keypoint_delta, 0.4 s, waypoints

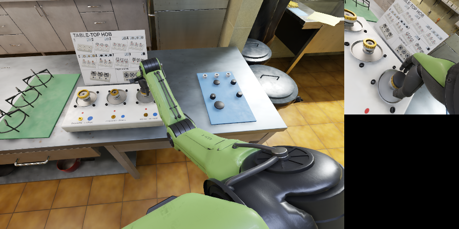R -145 554 563, 0 100 0, -46 1 89, 62, tips 15 8 124, 24 85 125, 6 85 125, -10 41 61. Base. Head -26 54. Camera 672, 0 81 58, 100 0 0

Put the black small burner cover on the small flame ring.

R500485500503500497497500504t500499500i500500500m500500500r500500505 B500500500 E500500
